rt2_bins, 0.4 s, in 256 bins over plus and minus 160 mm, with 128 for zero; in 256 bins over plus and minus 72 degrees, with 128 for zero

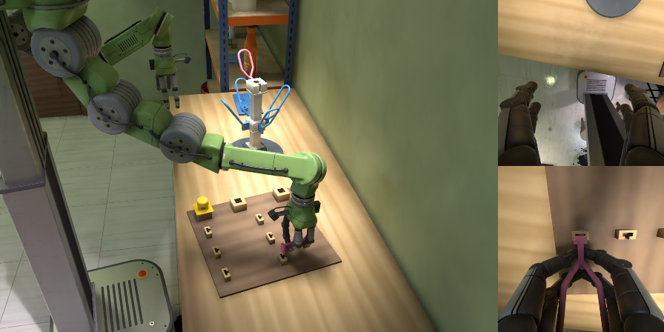R 558 -445 866, -3 0 -100, -3 100 0, 1, tips 18 -8 146, 18 9 146, -18 5 145, -18 -4 145. L 340 187 1046, 0 0 -100, 0 -100 0, 126, tips 18 74 147, 18 -74 147, -18 -74 147, -18 74 147. Base. Camera 143 -1196 1737, 28 76 -59, 94 -33 1

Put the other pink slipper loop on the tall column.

0 129 134 134 128 128 125 254 128 128 128 128 128 128 128 128 128 128 128 128 128 128 128 128 128 128 0 128 128 128 128 128 128 128 128 128 128 128 128 128 128 128
